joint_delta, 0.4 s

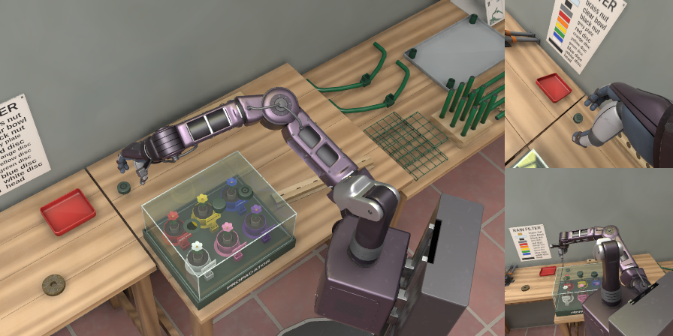R joints 120 24 -118 78 -95 63 -103, 637 -96 194, 6 12 -99, 94 -33 2, 48, tips 13 9 104, 20 69 106, 5 70 105, -8 34 55, -18 33 50. Torso joints 515. Base. Camera 83 731 1511, 17 -58 -80, -94 -33 3

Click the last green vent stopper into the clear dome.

R352486499302495393358500t500500500i500501500m500500500r500500500l501500499 B500500500
